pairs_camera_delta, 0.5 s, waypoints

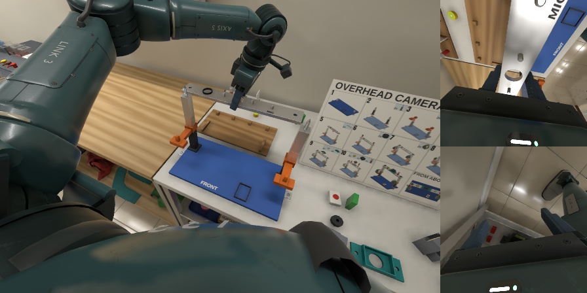R 366 695 584, 1 66 75, -97 20 -16, 110. L 54 -140 546, -23 55 80, -44 68 -59, 50. Base. Head 26 49. Camera 1327, 0 -66 -75

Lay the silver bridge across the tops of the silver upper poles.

R: position x=+0 y=+0 z=+0 rotation rx=+0.0 ry=+0.0 rz=+0.1 | L: position x=+2 y=-2 z=-112 rotation rx=+0.0 ry=-0.3 rz=-0.3 grip=-10
